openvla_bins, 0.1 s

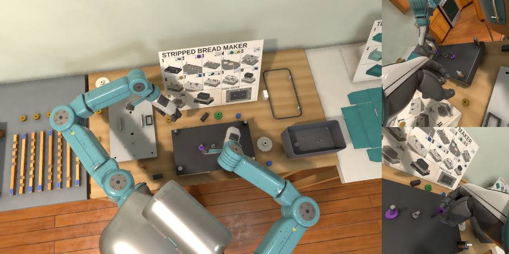R 149 58 1121, -4 29 96, 38 -88 28, 13, tips 15 31 124, 24 61 126, 6 59 125. L -92 -46 1124, 0 32 95, -93 -36 12, 28, tips 15 -26 124, 24 -69 125, 6 -68 125. Base. Camera 1195, 0 -32 -95

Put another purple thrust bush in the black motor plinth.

128 129 130 128 128 128 0 128 128 128 128 128 128 128 128 128 128 128 128 128 128 128 73 128 128 128 128 128 128 128 128 128 128 128 128
